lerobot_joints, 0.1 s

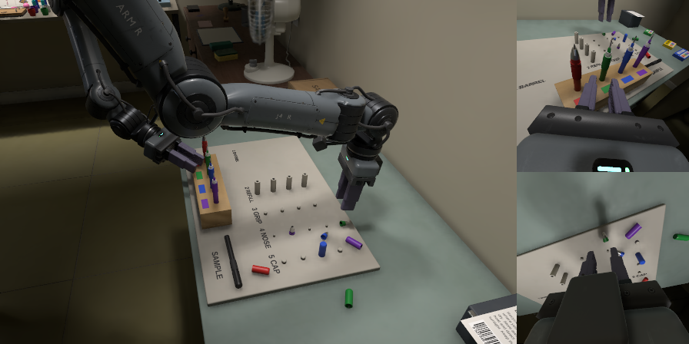R joints 19 -4 -10 60 0 -86 17, 495 -150 865, -12 -1 -99, -10 -99 2, 29. L joints -27 29 -59 85 31 22 -167, 178 59 863, 76 -55 -34, -58 -81 0, 25. Torso joints 638. Base. Camera 176 -724 1409, 17 78 -60, 98 -20 0
{"right_j1.pos": 18.8, "right_j2.pos": -4.4, "right_j3.pos": -9.7, "right_j4.pos": 59.6, "right_j5.pos": 0.0, "right_j6.pos": -86.0, "right_j7.pos": 16.5, "right_grip.pos": 30, "left_j1.pos": -26.7, "left_j2.pos": 28.9, "left_j3.pos": -59.4, "left_j4.pos": 84.8, "left_j5.pos": 31.3, "left_j6.pos": 21.8, "left_j7.pos": -167.3, "left_grip.pos": 26, "t1.pos": 638.4, "forward.pos": 0.0, "left.pos": 0.0, "turn_left.pos": 0.0}

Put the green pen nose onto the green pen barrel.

{"right_j1.pos": 22.3, "right_j2.pos": -3.7, "right_j3.pos": -9.6, "right_j4.pos": 50.3, "right_j5.pos": -4.3, "right_j6.pos": -79.8, "right_j7.pos": 11.3, "right_grip.pos": 30, "left_j1.pos": -26.7, "left_j2.pos": 28.9, "left_j3.pos": -59.4, "left_j4.pos": 84.9, "left_j5.pos": 31.3, "left_j6.pos": 21.9, "left_j7.pos": -167.3, "left_grip.pos": 26, "t1.pos": 638.5, "forward.pos": 0.1, "left.pos": -0.1, "turn_left.pos": 0.0}
